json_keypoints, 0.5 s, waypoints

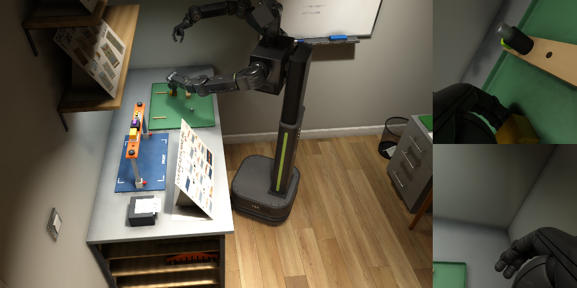R 677 -103 333, 2 28 -96, 100 -7 0, 24, tips 13 21 105, 20 57 105, 5 58 105, -8 33 55, -18 33 50. L 677 25 23, 23 9 -97, -35 94 0, 25, tips 12 -19 104, 20 -56 105, 6 -57 105, -8 -34 54, -18 -33 48. Base. Camera -364 1662 1386, 30 -66 -69, -92 -40 -2
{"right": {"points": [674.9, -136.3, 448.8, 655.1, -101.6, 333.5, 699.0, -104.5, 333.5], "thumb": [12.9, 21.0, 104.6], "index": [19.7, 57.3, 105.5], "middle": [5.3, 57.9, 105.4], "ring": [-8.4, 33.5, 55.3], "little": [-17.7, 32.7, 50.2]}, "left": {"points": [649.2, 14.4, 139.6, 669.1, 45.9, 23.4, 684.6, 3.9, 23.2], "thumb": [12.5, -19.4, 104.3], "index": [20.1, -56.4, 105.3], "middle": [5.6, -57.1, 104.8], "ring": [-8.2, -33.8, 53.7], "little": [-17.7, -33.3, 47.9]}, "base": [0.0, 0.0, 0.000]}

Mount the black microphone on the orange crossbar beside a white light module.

{"right": {"points": [660.6, -118.1, 400.9, 633.7, -92.5, 283.4, 689.5, -92.4, 283.9], "thumb": [12.9, 15.5, 104.6], "index": [19.7, 62.8, 105.5], "middle": [5.2, 63.4, 105.4], "ring": [-8.4, 33.5, 54.6], "little": [-17.4, 32.6, 50.2]}, "left": {"points": [648.1, 14.9, 167.4, 670.0, 39.6, 51.0, 680.8, 11.3, 51.0], "thumb": [13.5, -31.1, 101.8], "index": [19.1, -49.4, 104.3], "middle": [5.4, -52.4, 103.4], "ring": [-8.1, -33.8, 49.9], "little": [-17.7, -33.3, 45.2]}, "base": [0.0, 0.1, 0.000]}
